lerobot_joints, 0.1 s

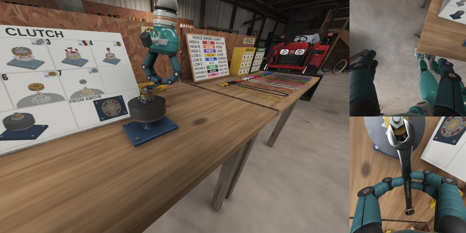R joints 116 81 -115 109 101 -58 26, 471 -310 117, 14 4 -99, 94 31 15, 11, tips 0 -16 130, 12 13 132, -12 13 131. L joints 131 79 -88 76 -64 115 -62, 445 355 427, 0 0 -100, 0 -100 0, 126, tips 0 75 145, 12 -74 147, -12 -74 147. Torso joints 475. Base. Head -46 30. Camera 171 -65 212, 60 -62 -50, -72 -70 0
{"right_j1.pos": 115.7, "right_j2.pos": 80.8, "right_j3.pos": -115.2, "right_j4.pos": 108.7, "right_j5.pos": 101.2, "right_j6.pos": -58.2, "right_j7.pos": 25.9, "right_grip.pos": 9, "right_thumb_x.pos": 0.0, "right_thumb_y.pos": -15.6, "right_thumb_z.pos": 129.9, "right_index_x.pos": 11.5, "right_index_y.pos": 12.7, "right_index_z.pos": 131.5, "right_middle_x.pos": -11.5, "right_middle_y.pos": 12.6, "right_middle_z.pos": 131.3, "left_j1.pos": 130.8, "left_j2.pos": 79.5, "left_j3.pos": -87.9, "left_j4.pos": 76.5, "left_j5.pos": -64.2, "left_j6.pos": 114.7, "left_j7.pos": -61.7, "left_grip.pos": 100, "left_thumb_x.pos": 0.0, "left_thumb_y.pos": 75.1, "left_thumb_z.pos": 145.4, "left_index_x.pos": 11.5, "left_index_y.pos": -74.1, "left_index_z.pos": 146.5, "left_middle_x.pos": -11.5, "left_middle_y.pos": -74.1, "left_middle_z.pos": 146.5, "t1.pos": 474.8, "forward.pos": 0.0, "left.pos": 0.0, "turn_left.pos": 0.0, "pan.pos": -45.9, "tilt.pos": 29.7}

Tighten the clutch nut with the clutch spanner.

{"right_j1.pos": 115.9, "right_j2.pos": 80.5, "right_j3.pos": -115.2, "right_j4.pos": 109.2, "right_j5.pos": 100.8, "right_j6.pos": -58.2, "right_j7.pos": 26.8, "right_grip.pos": 0, "right_thumb_x.pos": 0.0, "right_thumb_y.pos": -3.5, "right_thumb_z.pos": 122.8, "right_index_x.pos": 11.5, "right_index_y.pos": 1.8, "right_index_z.pos": 125.5, "right_middle_x.pos": -11.5, "right_middle_y.pos": 0.8, "right_middle_z.pos": 123.4, "left_j1.pos": 130.8, "left_j2.pos": 79.6, "left_j3.pos": -87.9, "left_j4.pos": 76.5, "left_j5.pos": -64.2, "left_j6.pos": 114.7, "left_j7.pos": -61.7, "left_grip.pos": 100, "left_thumb_x.pos": 0.0, "left_thumb_y.pos": 75.1, "left_thumb_z.pos": 145.4, "left_index_x.pos": 11.5, "left_index_y.pos": -74.1, "left_index_z.pos": 146.5, "left_middle_x.pos": -11.5, "left_middle_y.pos": -74.1, "left_middle_z.pos": 146.5, "t1.pos": 474.8, "forward.pos": 0.0, "left.pos": 0.0, "turn_left.pos": 0.0, "pan.pos": -45.9, "tilt.pos": 29.7}
